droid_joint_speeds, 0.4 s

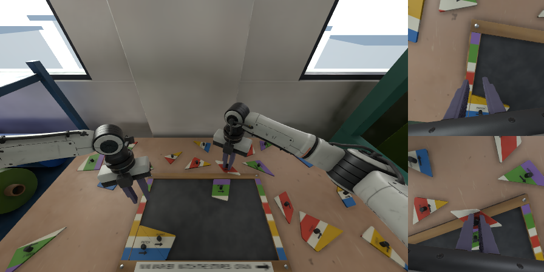R joints 67 22 -71 84 -113 97 -94, 506 -100 77, 1 0 -100, -49 -87 0, 12. L joints 90 55 -105 116 90 -77 78, 369 224 76, -11 -4 -99, 29 -96 0, 31. Torso joints 389. Base. Head 0 42. Camera 154 0 564, 74 0 -67, 0 -100 0

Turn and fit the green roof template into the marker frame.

[-0.16, 0.13, 0.04, 0.56, -0.04, 0.13, 0.35, 1.00, 0.00, 0.03, 0.04, -0.58, -0.09, 0.04, -0.59, 0.75, 0.003, 0.000, 0.000, 0.000, 0.00, 0.00]
